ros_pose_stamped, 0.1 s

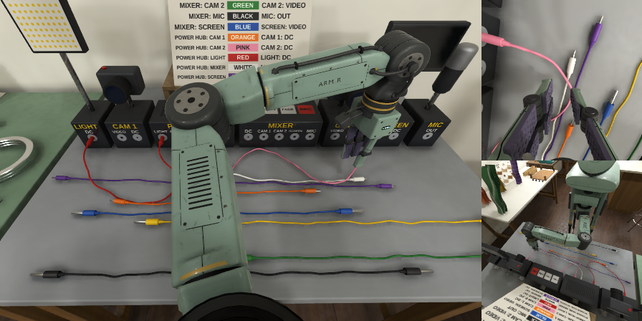R 655 -286 906, 1 -5 -100, -96 -27 1, 24. Base. Head 0 46. Camera 237 0 1322, 70 0 -72, 0 -100 0
pose: {position: {x: 0.6549, y: -0.2859, z: 0.9064}, orientation: {x: 0.797, y: -0.604, z: 0.017, w: 0.016}}
gripper: {position: 0.0236}
base: {forward: 0.0000, left: 0.0000, turn_left: 0.000}
head: {pan: -0.001, tilt: 0.801}

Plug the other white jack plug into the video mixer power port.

pose: {position: {x: 0.6483, y: -0.3206, z: 0.8960}, orientation: {x: 0.747, y: -0.665, z: 0.019, w: 0.017}}
base: {forward: -0.0001, left: 0.0000, turn_left: 0.000}
head: {pan: -0.002, tilt: 0.799}
